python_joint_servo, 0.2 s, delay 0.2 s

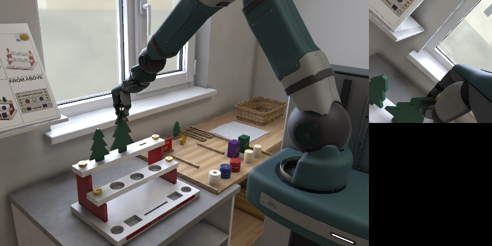R joints 89 28 106 5 1, 83 -603 1091, 1 -8 -100, 0 -100 8, 0, tips 15 36 124, 16 54 126, 6 45 63. Torso joints 740. Base. Camera 668 202 1439, -69 -63 -35, -68 73 3
arm.servo_j([1.559, 0.484, 1.847, 0.085, 0.016])
arm.gripper.move(0.000)
arm.move_thumb(0.015, 0.036, 0.124)
arm.move_index(0.016, 0.054, 0.126)
arm.move_middle(0.006, 0.045, 0.063)
torso.move(0.740)
base.move(0.000, 0.000, 0.000)

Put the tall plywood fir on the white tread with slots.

arm.servo_j([1.556, 0.498, 1.851, 0.068, 0.018])
arm.move_thumb(0.016, 0.046, 0.121)
arm.move_index(0.018, 0.043, 0.122)
arm.move_middle(0.006, 0.045, 0.062)
